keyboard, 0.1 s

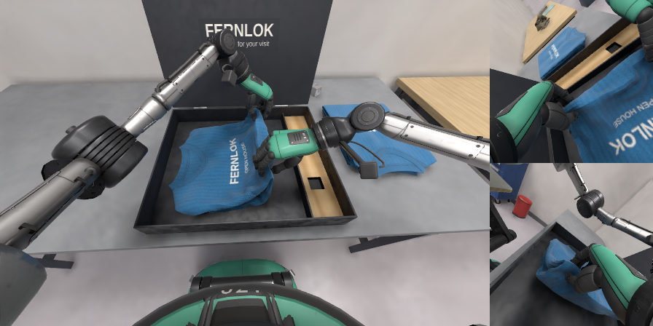R 60 349 222, -32 95 -1, -95 -32 -5, 4, tips 15 42 122, 20 61 126, 4 60 125, -12 57 122, -28 57 110. L 43 350 433, -4 100 -1, -100 -4 -5, 5, tips 16 -40 123, 21 -60 126, 4 -59 125, -13 -54 122, -27 -55 109. Base. Camera 460, 1 81 58, 100 -1 0

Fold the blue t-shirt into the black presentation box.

R> d8 f8 w1 x4 L> d7 f8 j1 x5
